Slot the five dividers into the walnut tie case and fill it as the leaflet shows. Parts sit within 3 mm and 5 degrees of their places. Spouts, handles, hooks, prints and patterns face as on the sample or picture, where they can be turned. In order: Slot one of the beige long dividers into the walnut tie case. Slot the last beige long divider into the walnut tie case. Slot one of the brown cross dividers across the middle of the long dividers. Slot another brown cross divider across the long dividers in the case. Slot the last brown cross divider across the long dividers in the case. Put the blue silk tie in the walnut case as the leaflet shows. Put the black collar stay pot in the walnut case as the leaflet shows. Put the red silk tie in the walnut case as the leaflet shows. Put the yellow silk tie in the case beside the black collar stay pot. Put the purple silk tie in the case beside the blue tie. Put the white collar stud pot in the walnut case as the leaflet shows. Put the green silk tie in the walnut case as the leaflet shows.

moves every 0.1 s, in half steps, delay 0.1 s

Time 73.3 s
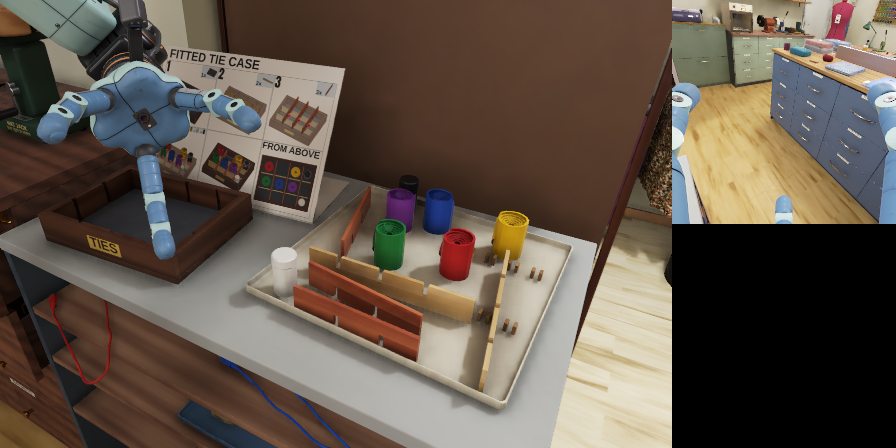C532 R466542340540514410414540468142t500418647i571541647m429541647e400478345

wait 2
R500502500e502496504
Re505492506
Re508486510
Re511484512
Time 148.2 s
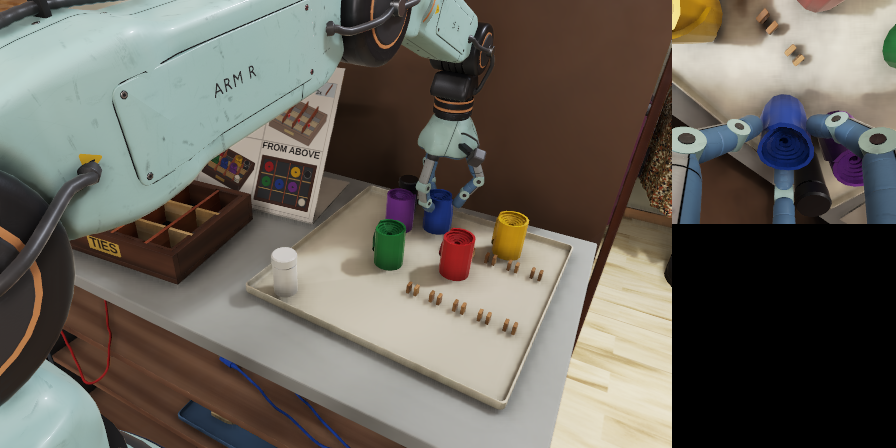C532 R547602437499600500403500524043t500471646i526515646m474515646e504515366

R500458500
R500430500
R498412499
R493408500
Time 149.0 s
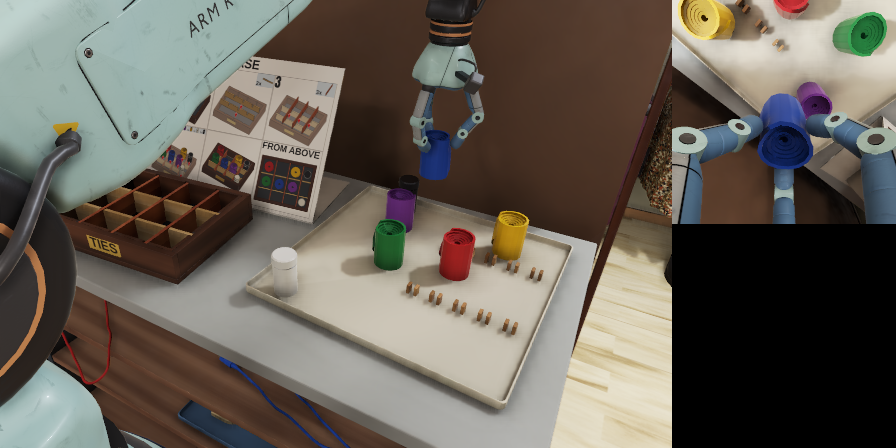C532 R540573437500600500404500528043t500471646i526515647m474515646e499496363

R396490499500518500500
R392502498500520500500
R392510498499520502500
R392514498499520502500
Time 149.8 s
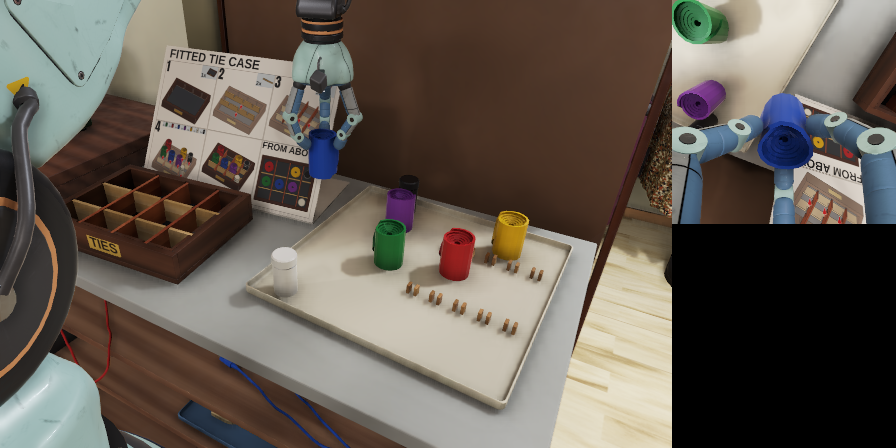C532 R494575436500600500416500554043t500471646i525515647m474515646e476474361

R392514498499518502500
R393514499499518502500
R395516498500518500500
R392516498502520501500
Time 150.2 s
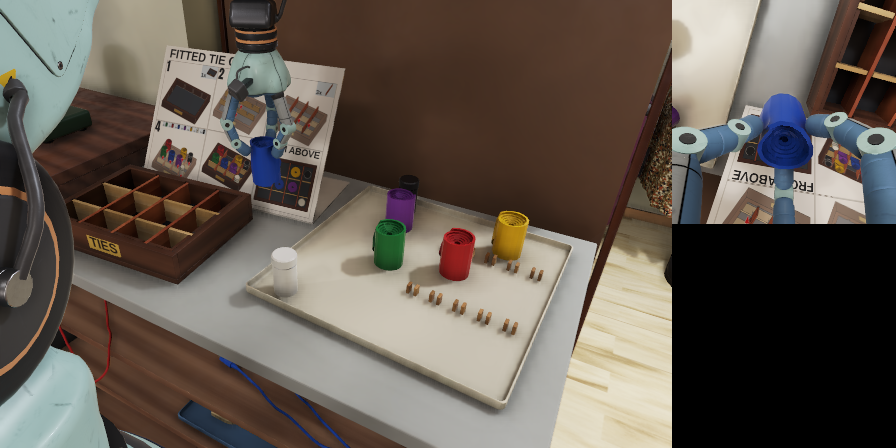C532 R471578435500600499425501566043t500471646i525515647m474515646e466471361

R392514498501520503500
R395514500499518502500
R395516500500518500500
R392516498500520500500
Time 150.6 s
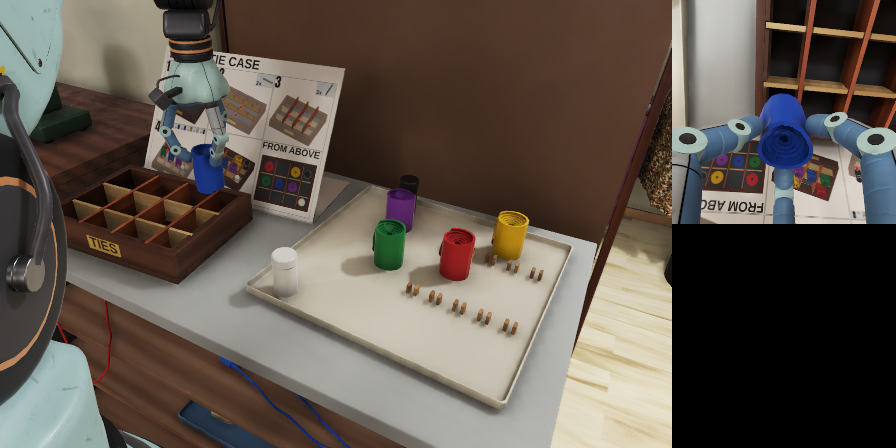C532 R447582435500600499435501576043t500471646i525515647m474515646e454472362

R395516498499520502500
R403514499501518503500
R412512500502514501500
R432508499500512500500
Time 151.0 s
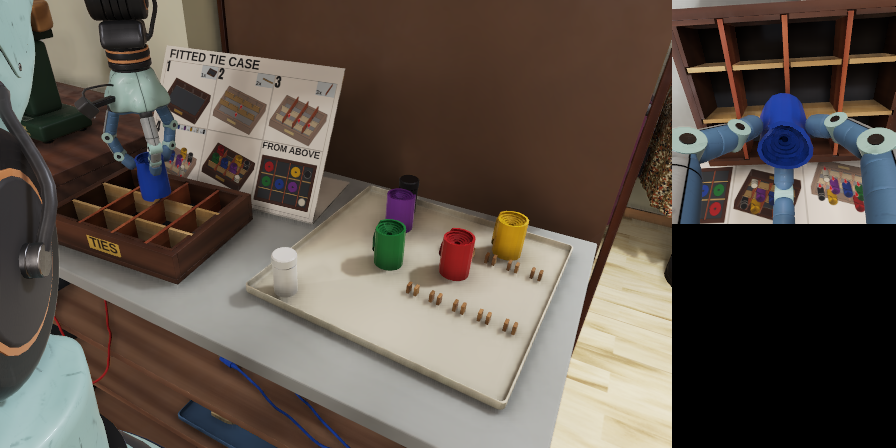C532 R425585434500600499447500585043t500471646i525515647m474515646e443475364

R454506500500508500500
R478504500
R493500500501500503500
hold
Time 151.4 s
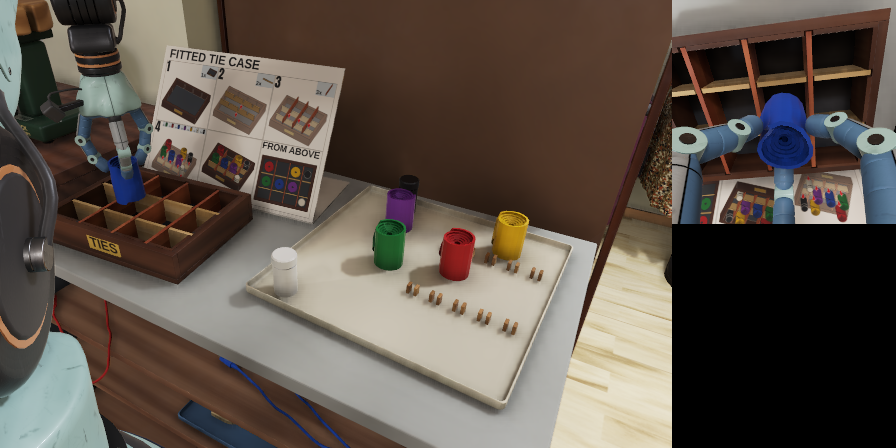C532 R416586434500600499451501587043t500471646i525515647m474515646e437477364

hold
hold
R502514501501500503500
R502528501
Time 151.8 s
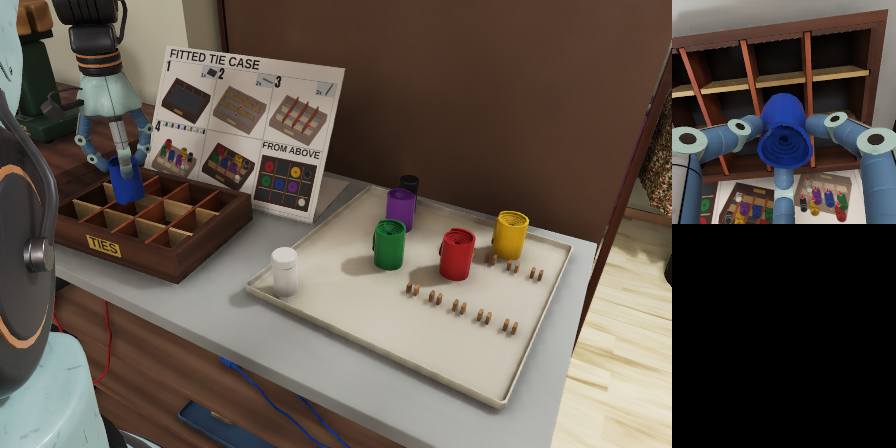C532 R416587434499600500451500587043t500471646i525515647m474515646e438477364

R500538500501500503500
R500542500
R501540498
R500534500
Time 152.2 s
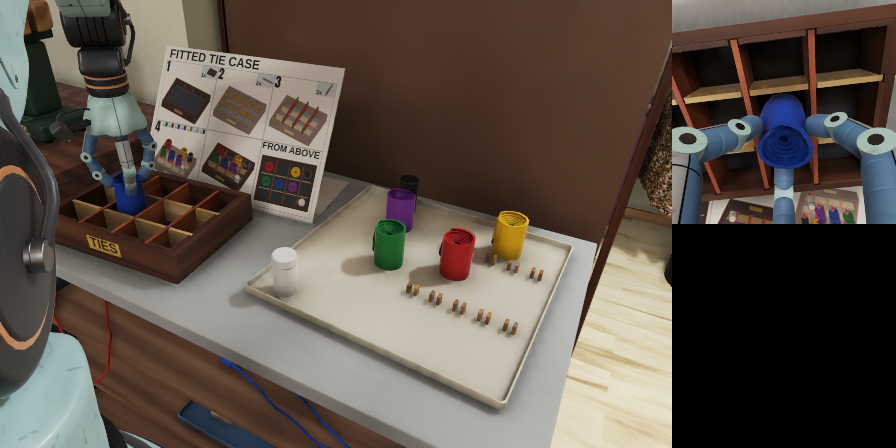C532 R416595434498600500451499587043t500471646i525515647m474515646e438481367

R500528500
R500518500
R500510500
hold
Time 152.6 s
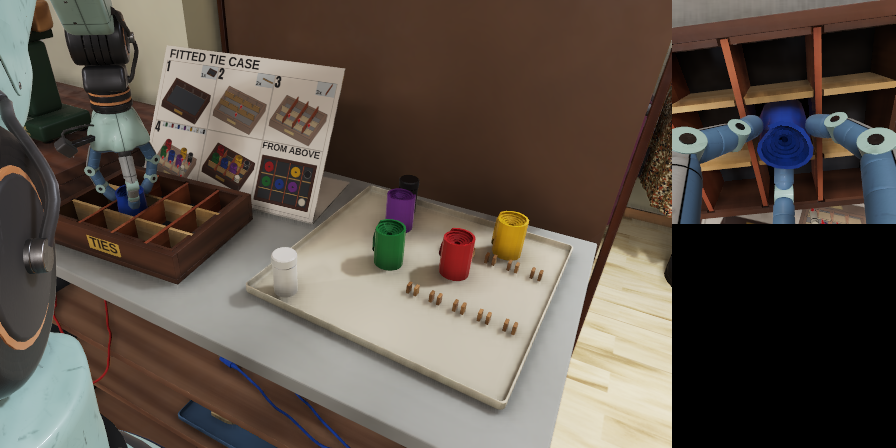C532 R416600434498600500451499587043t500471646i525515647m474515646e437484369

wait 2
Rt500499500i500500499
R500502500t500496501i503502500m497502501
Rt500492500i507504500m494504500
Rt500491500i507504500m493504500
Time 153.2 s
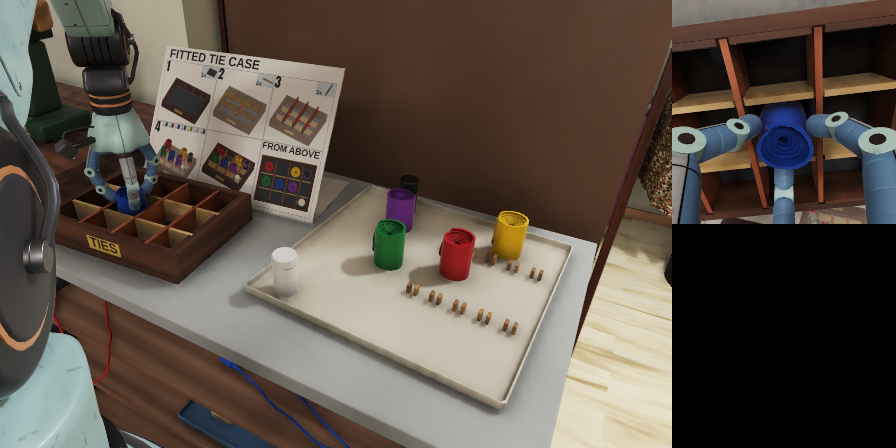C532 R416601434498600500451499587046t500469647i527515646m473515646e437485369

hold
Ri503502500
R500496500
R500480500
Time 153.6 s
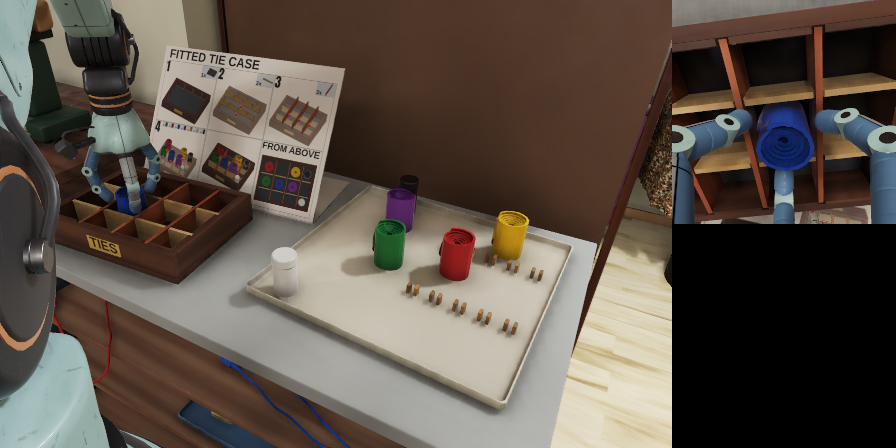C532 R416601434498600500451499587060t500461646i533519646m467519646e437485369

R503462499
R514450497
R529444496501498498500
R558452494501494498500
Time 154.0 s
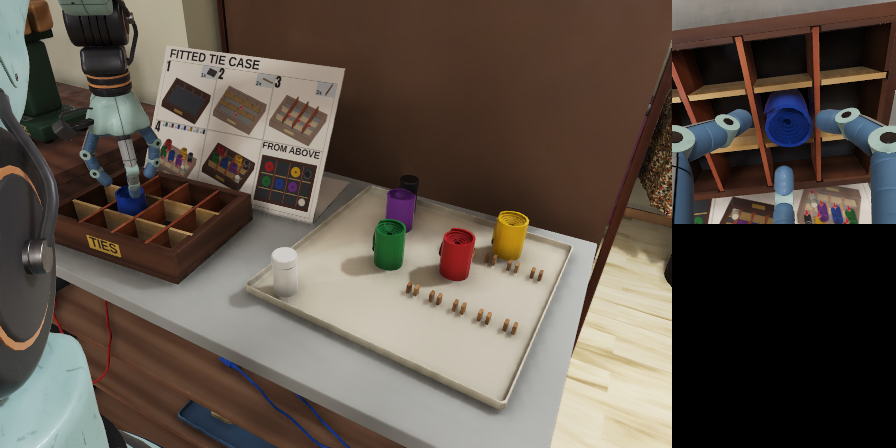C532 R418592434498600500451499587061t500461646i533519646m467519646e438480366

R584466495501492498500
R597482494501492498500
R599492493502492497500
R603496496502492497500
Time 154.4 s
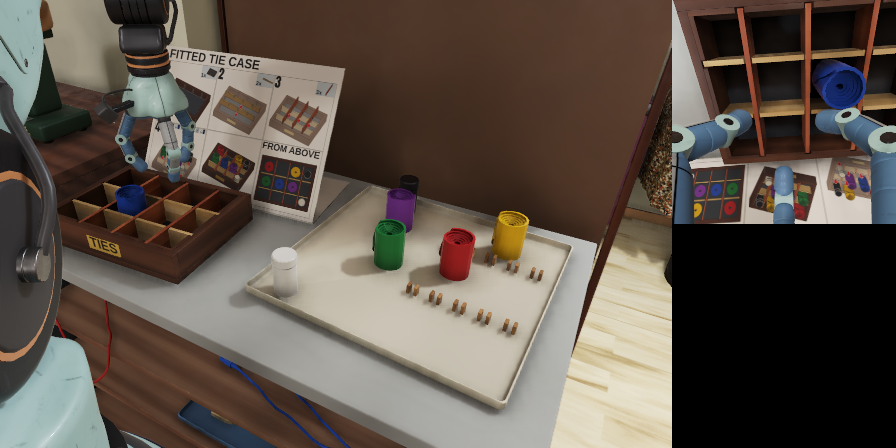C532 R437586433499600502446498584061t500461646i533519646m467519646e447472363

R603498499502492497500
R604498501502492497500
R603498503502490497500
R602498507502490497500
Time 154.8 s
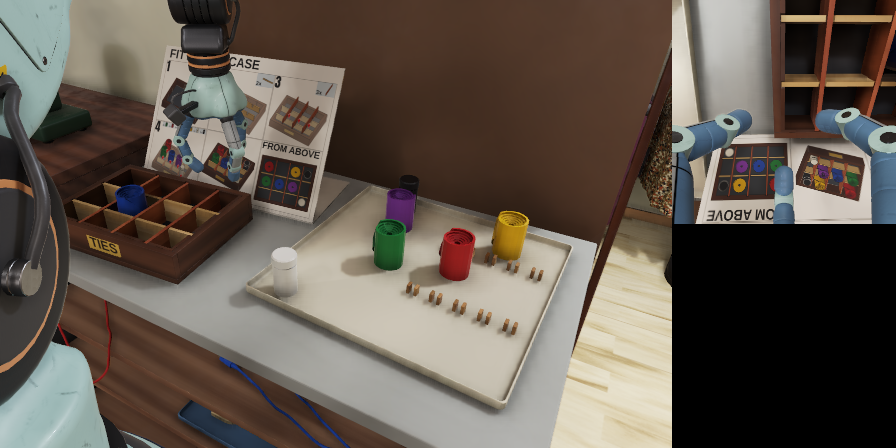C532 R459585433500600504441497580061t500461646i533519646m467519646e458470361

R602498510502492497500
R601498512502492497500
R601498516502492497500
R601498519502492497500
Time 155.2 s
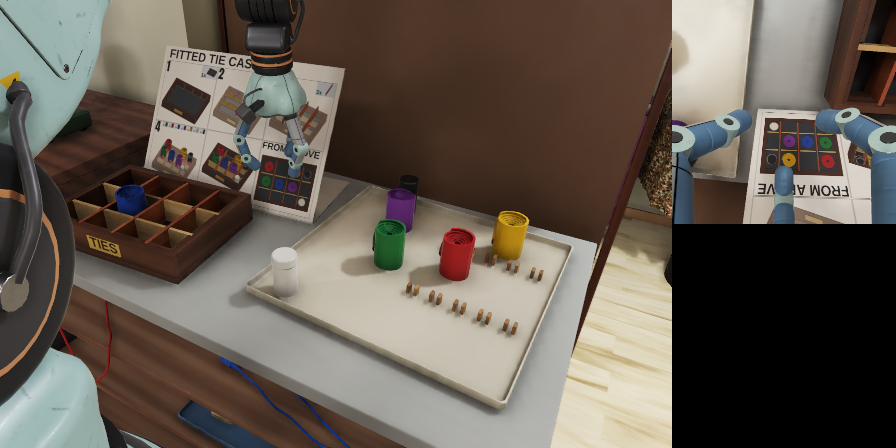C532 R482584435501600505435497576061t500461646i533519646m467519646e468472361

R602498522503492495500
R599500525503492495500
R597498528502492497500
R599498529502492497500
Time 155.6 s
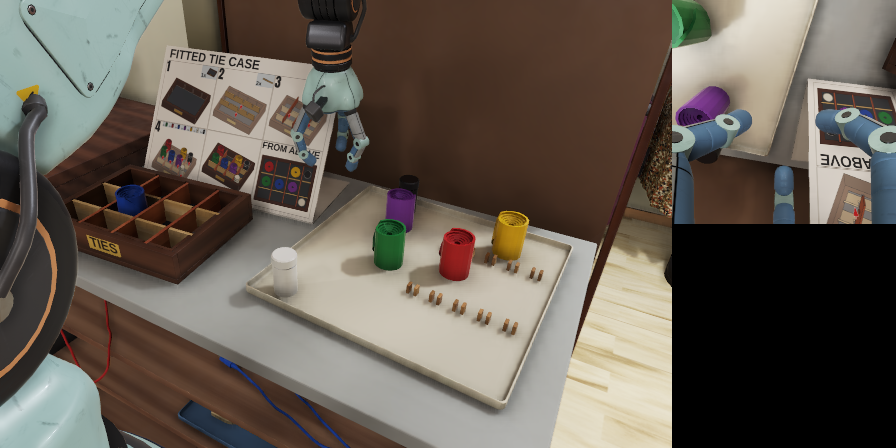C532 R504584441503600507430497572061t500461646i533519646m467519646e479479363

R598500531502492497500
R593500531502492497500
R589504530502494497500
R573518524502494497500
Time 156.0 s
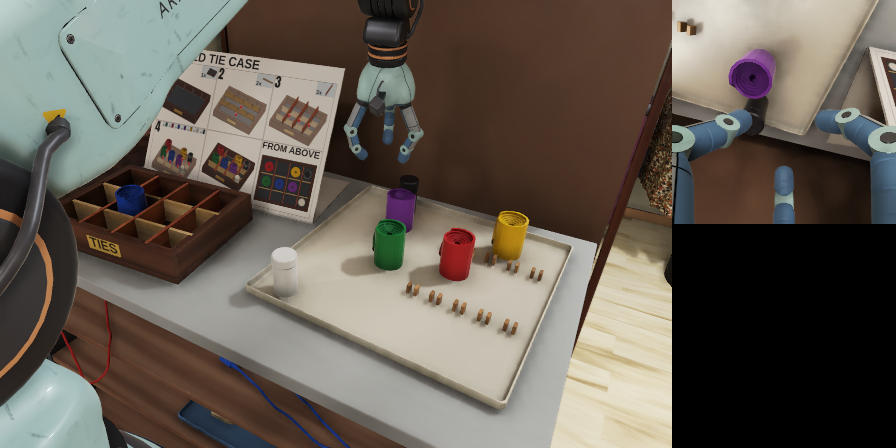C532 R525584448504600509426497567061t500461646i533519646m467519646e489491367

R552532516504496498500
R529536511
R514534505501500498500
R503522502
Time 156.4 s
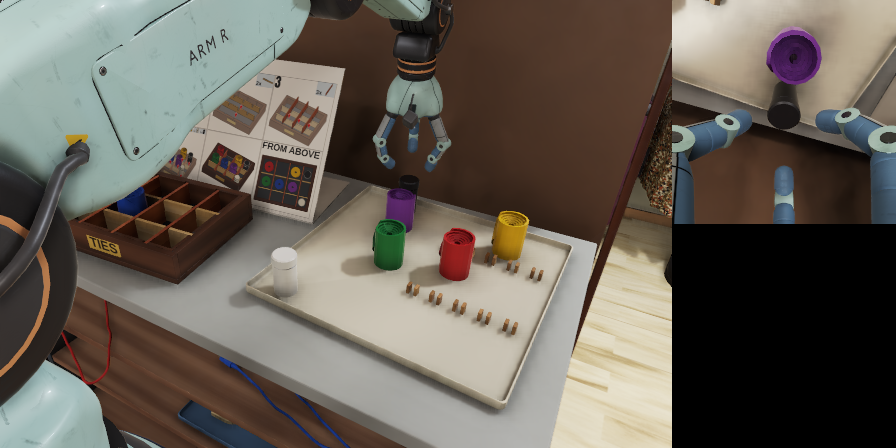C532 R535590451504599510424497565061t500461646i533519646m467519646e495506369

hold
hold
hold
R497512501
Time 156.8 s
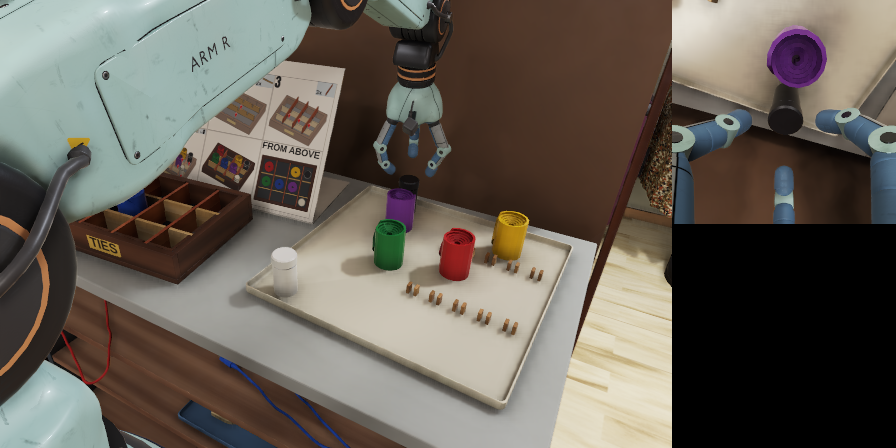C532 R536592451505599510424497565061t500461646i533519646m467519646e495508370

R497526501
R500534500500498500500
R502532501
R500528500
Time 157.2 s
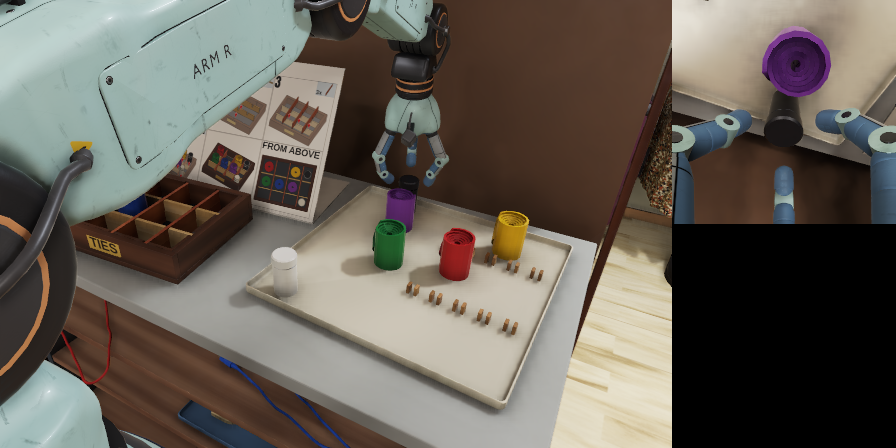C532 R535598451505599510424497565061t500461646i533519646m467519646e495510370

R500524500
R500514500
hold
hold
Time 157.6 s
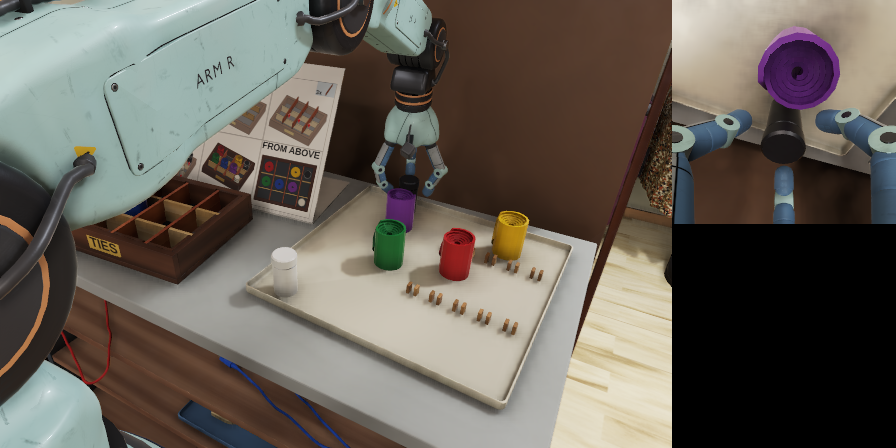C532 R535602451505599510424497565061t500461646i533519646m467519646e496514371

Rt500505500i496498500m504498500
hold
Ri496497500
Rt500505500i496497500m504498500
Rt500505500i496497500m503498500
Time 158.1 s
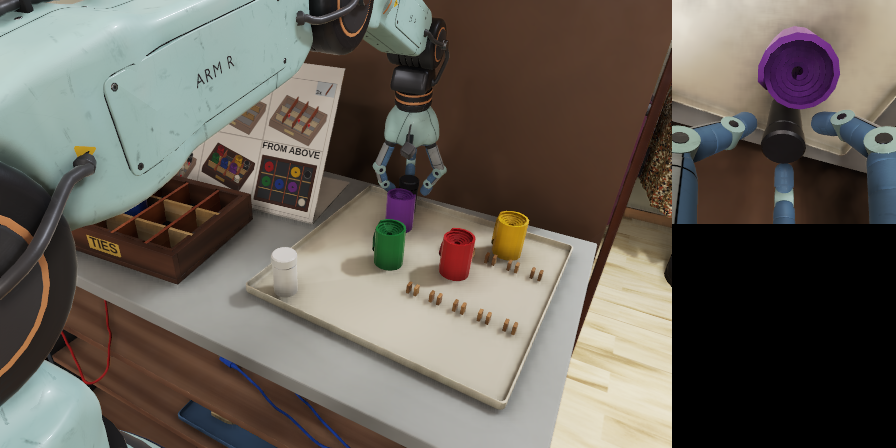C532 R535602451505599511424497565052t500466646i529517646m471517646e496513371

Ri496498500m503498500
Rt500505500i496498500m503498500
Rt500504500i496498500m503498500
Rt500504500i496498500m503498500
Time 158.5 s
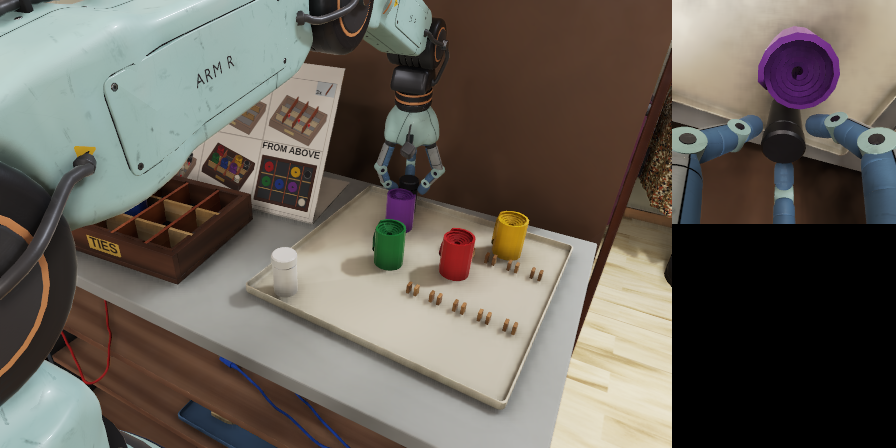C532 R535602451505599511424497565042t500472646i525514646m474515646e496513371

Rt500504500i496498500m503498500
Rt500504500i496498500m503498500
Rt500505500i496498500m503498500
Rt500501500i498499500m501500500
Rt500504498i494496497m505497498
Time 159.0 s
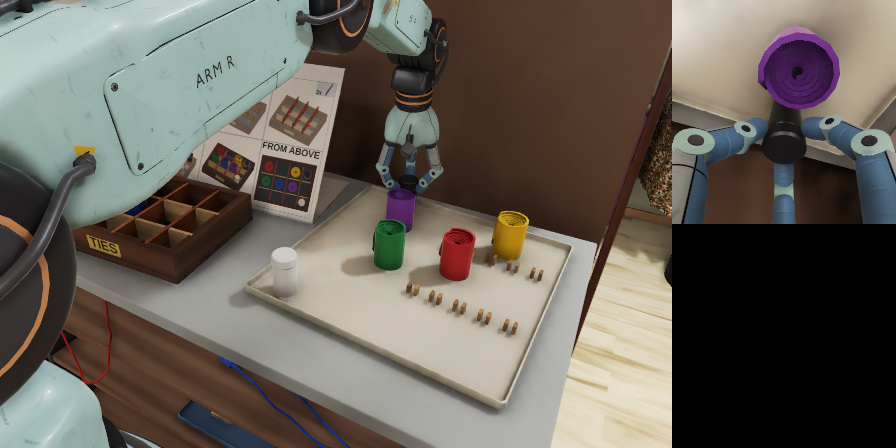C532 R535602451505599511424497565034t500476647i521513647m477513646e496513371

Rt500507497i490494495m509495496
Rt500509496i489493494m511494495
R500496500t500508497i490493495
R500480500
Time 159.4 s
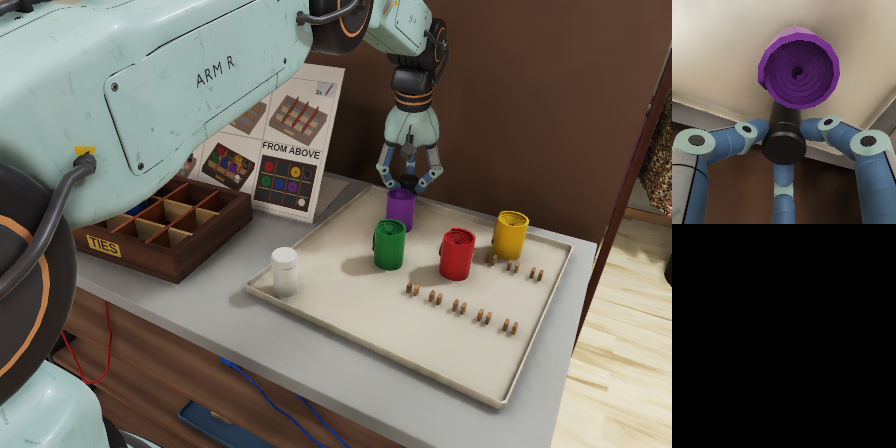C532 R535602451505599510424497565032t500477646i520512646m478512646e496513371

R500458500
R498432499m509495497
R497414498
R486412493
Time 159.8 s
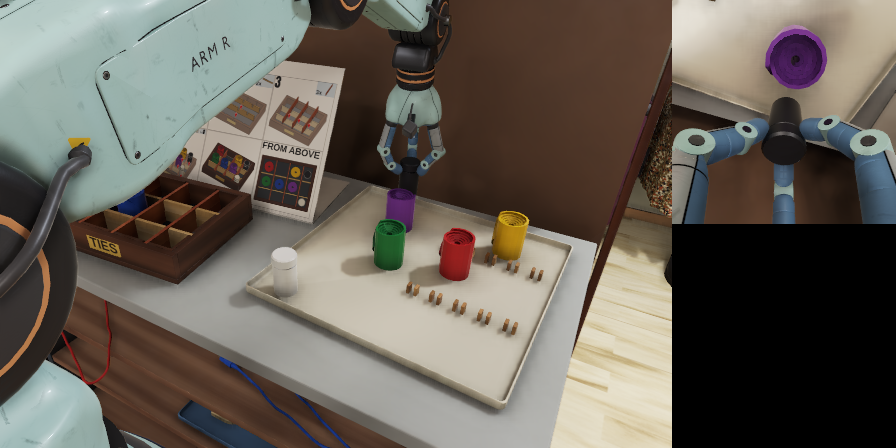C532 R535591451505599511424497565032t500477646i520512646m478512646e495508370

R470424487
R443444477500496500500
R421468467500494500500
R408486461
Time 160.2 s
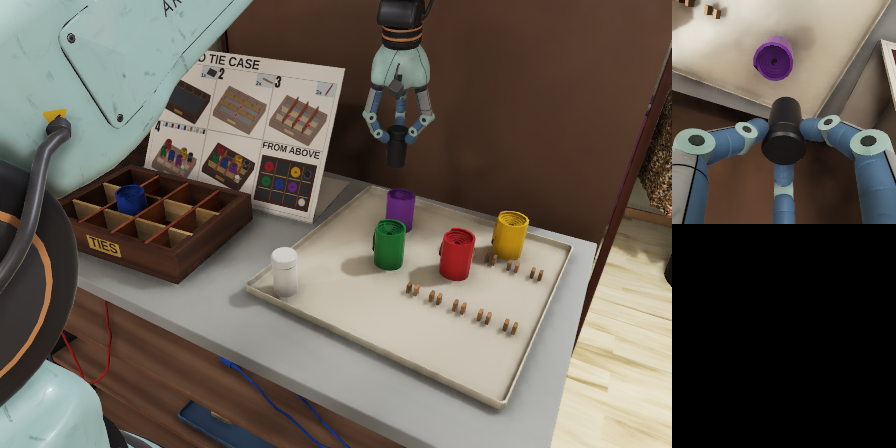C532 R526576447505599511423497563032t500477646i520512646m478512646e490491365

R404502460497496501500
R401512463497494501500
R401516468499494502500
R397516473499494502500
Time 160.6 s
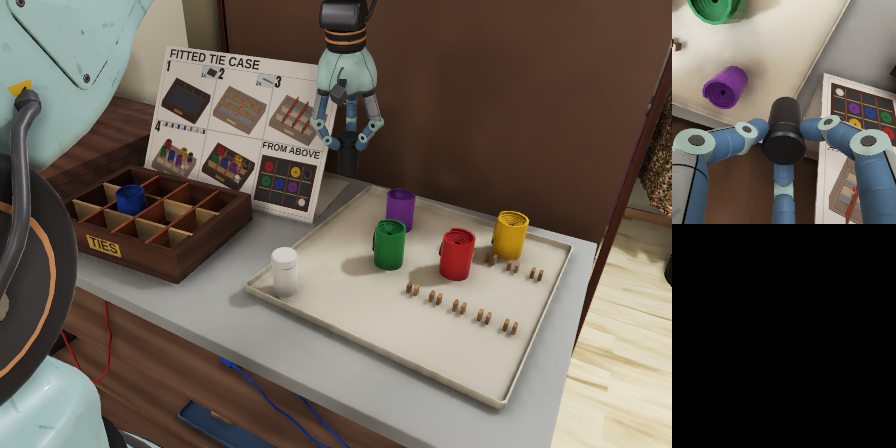C532 R504577439505599511420497560032t500477646i520512646m478512646e480474360

R397516480499492502500
R394518488499492502500
R397520494499494502500
R398518500500494500500
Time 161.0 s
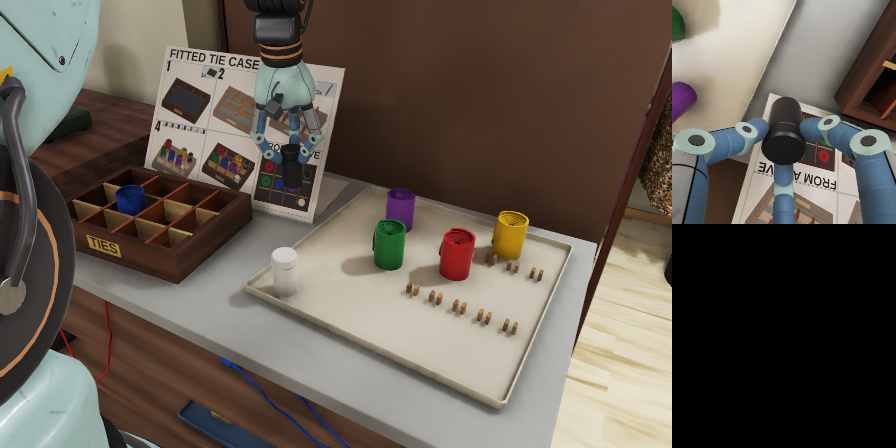C532 R482581434504599511417497556032t500477646i520512646m478512646e470468358

R397518504500494500500
R402518508499494502500
R413516510499494502500
R435512509
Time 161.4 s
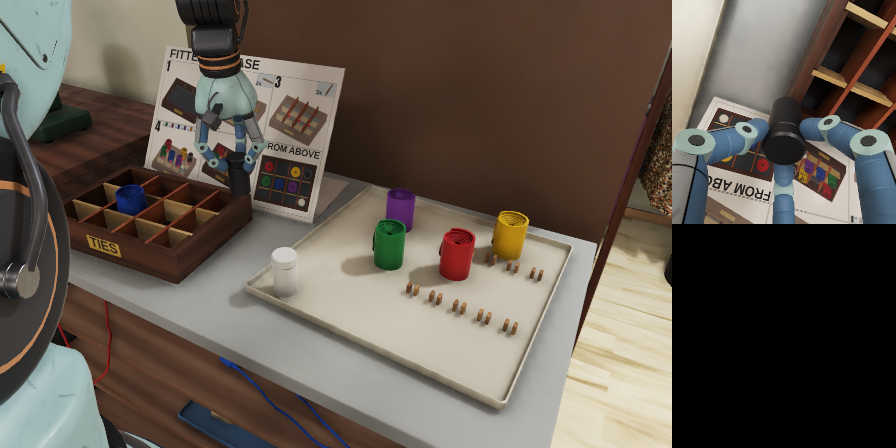C532 R460585435504599511415498552032t500477646i520512646m478512646e459469360

R457508506502496501500
R479504502
R494500501
hold
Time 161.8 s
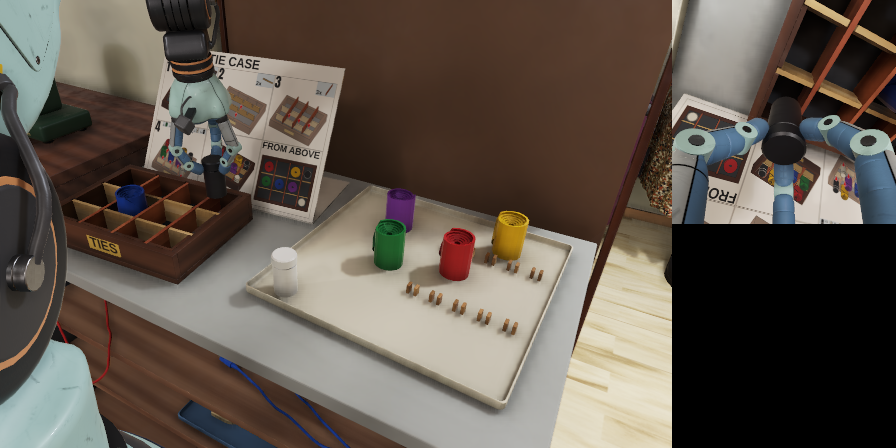C532 R452587436503599511414497551032t500477646i520512646m478512646e454471361

hold
R501514498497500501500
R501528498496500499500
R500538500
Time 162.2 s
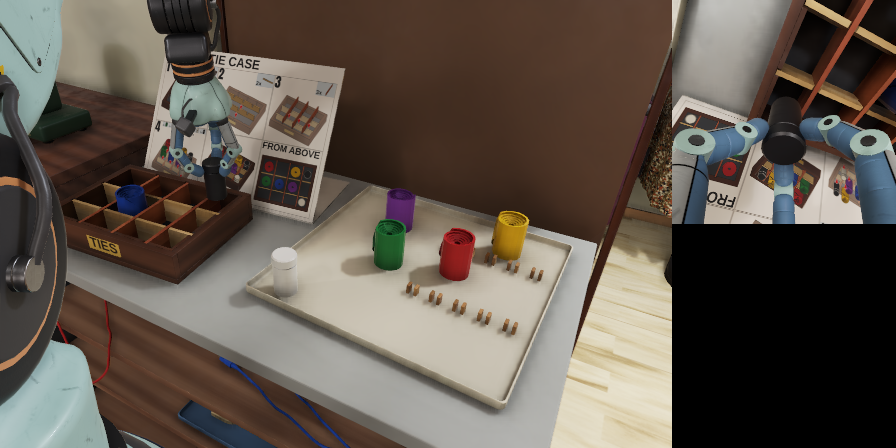C532 R452589436503599510414498550032t500477646i520512646m478512646e455471362

R498542499
R499542497
R501536498
R502526501
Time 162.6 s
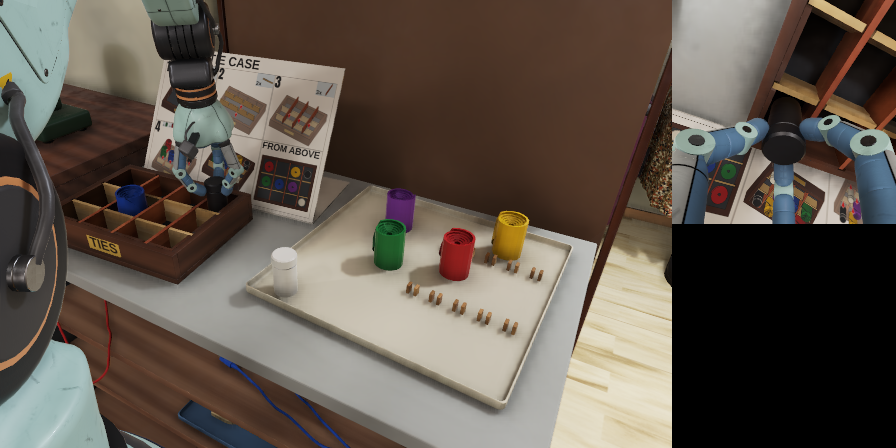C532 R452597436504600509414498551032t500477646i520512646m478512646e454476366

R500518500
R500510500
hold
hold
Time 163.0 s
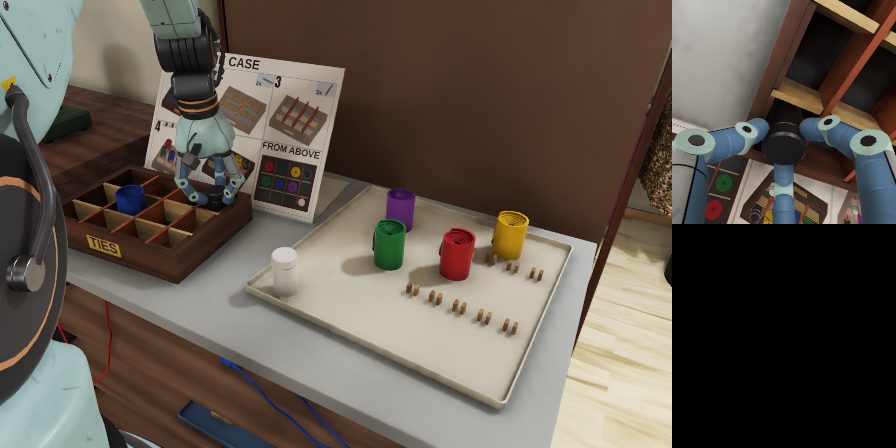C532 R452601436504599509414498551032t500477646i520512646m478512646e454479367

R500502500t500506497i493495497m507496497
Rt500502499i498498499m503499499
Rt500499500i501501500m499501500
R500500500t500497500i503502500m497502500
Rt500495500i504503500m495502500
Rt500491500i507504500m493504500
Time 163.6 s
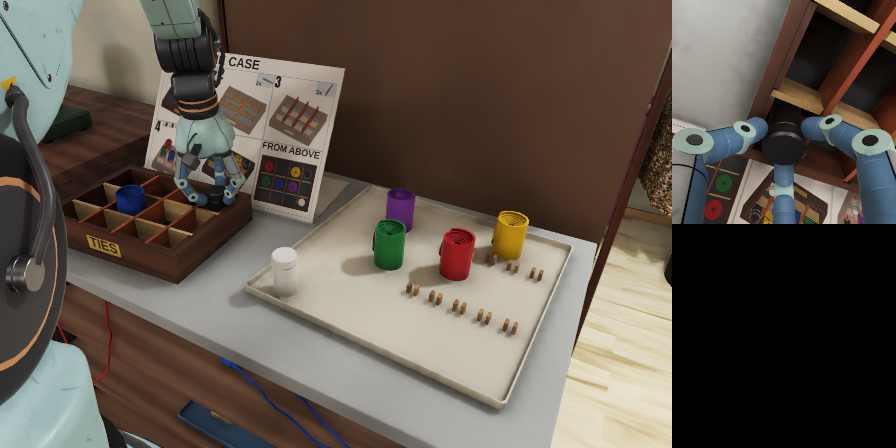C532 R452601436504599509414498551036t500475646i522513646m477513646e454479367

Rt500493500m496503500
Ri504502500
R500496500t500494500i506503500m496503500
R500478500t500494500m495503500
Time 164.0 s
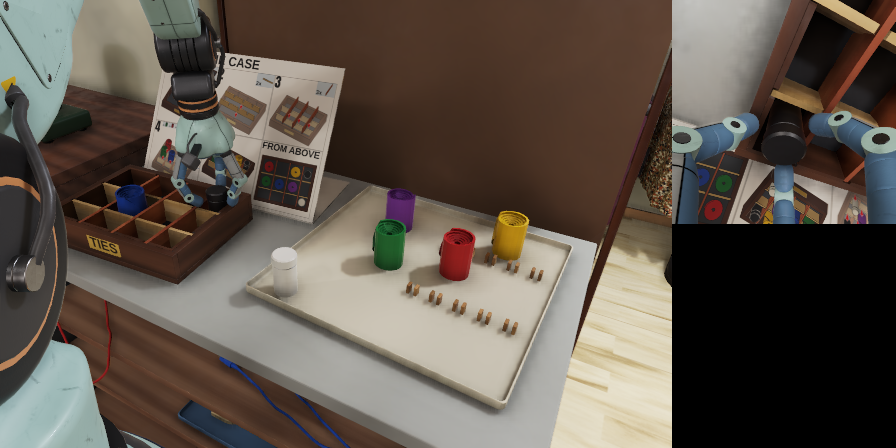C532 R452601436504599509414498551050t500467646i528517646m472517646e454479367

R503460499
R516448494
R534446487
R562458480497502501500
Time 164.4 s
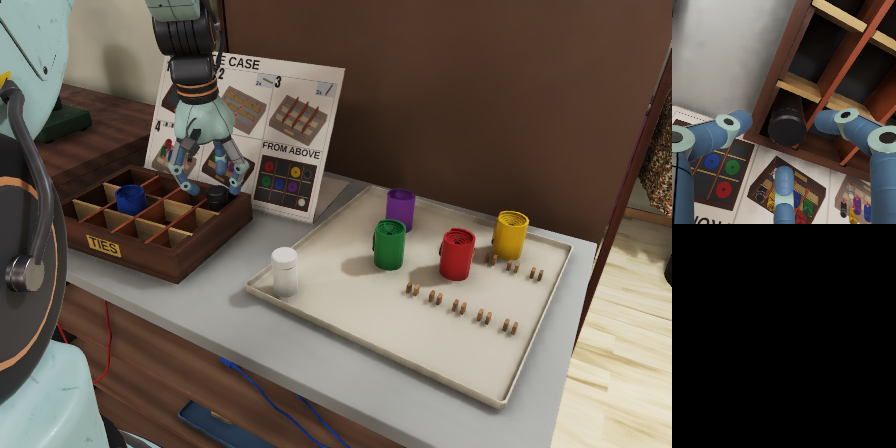C532 R453593436504599510414498550061t500462646i533519646m467519646e455474364

R587476473
R598492468497500501500
R602502466497500501500
R604506465496500502500
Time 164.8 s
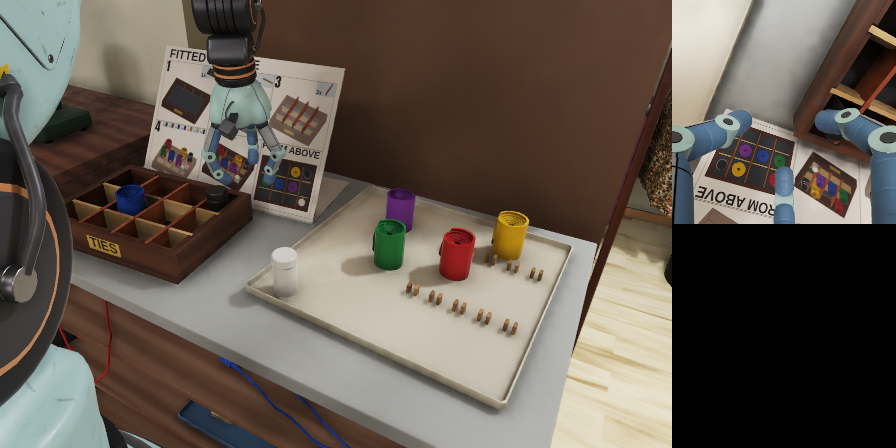C532 R470587430503600508414498551061t500461646i533519646m467520646e464469359

R604508465494500501500
R604508465
R602508466497500501500
R603508464497500501500
